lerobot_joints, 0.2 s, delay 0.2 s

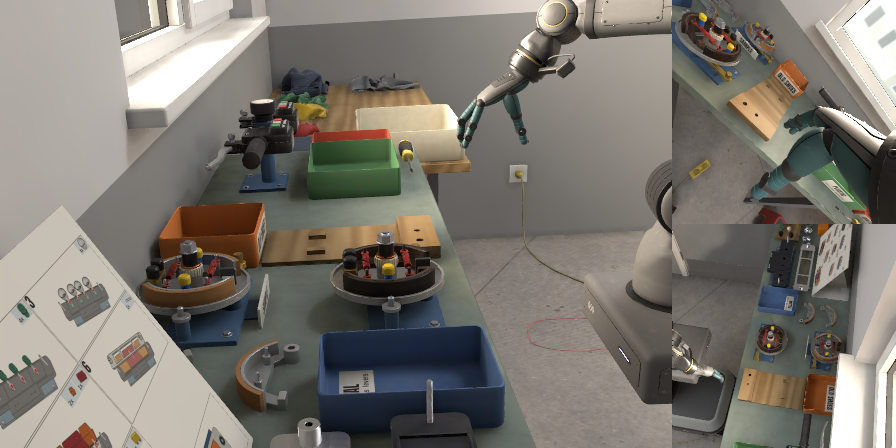R joints 10 -30 -27 122 10 55 -40, 319 -157 159, 0 0 -100, 100 0 0, 81, tips 13 -10 103, 18 89 104, 3 90 105. Torso joints 434. Base. Camera 553 1071 463, 3 -94 -34, -100 -1 -5
{"j1.pos": 9.6, "j2.pos": -30.5, "j3.pos": -26.7, "j4.pos": 122.0, "j5.pos": 9.6, "j6.pos": 55.5, "j7.pos": -40.0, "grip.pos": 100, "thumb_x.pos": 12.6, "thumb_y.pos": -10.3, "thumb_z.pos": 103.3, "index_x.pos": 17.8, "index_y.pos": 89.0, "index_z.pos": 104.3, "middle_x.pos": 3.4, "middle_y.pos": 89.6, "middle_z.pos": 105.3, "t1.pos": 434.4, "forward.pos": 0.0, "left.pos": 0.0, "turn_left.pos": 0.0}

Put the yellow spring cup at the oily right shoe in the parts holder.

{"j1.pos": 9.4, "j2.pos": -30.4, "j3.pos": -26.5, "j4.pos": 120.8, "j5.pos": 9.4, "j6.pos": 56.5, "j7.pos": -39.4, "grip.pos": 100, "thumb_x.pos": 12.6, "thumb_y.pos": -10.3, "thumb_z.pos": 103.3, "index_x.pos": 17.8, "index_y.pos": 89.0, "index_z.pos": 104.3, "middle_x.pos": 3.4, "middle_y.pos": 89.6, "middle_z.pos": 105.3, "t1.pos": 411.4, "forward.pos": 0.2, "left.pos": 0.0, "turn_left.pos": 0.0}
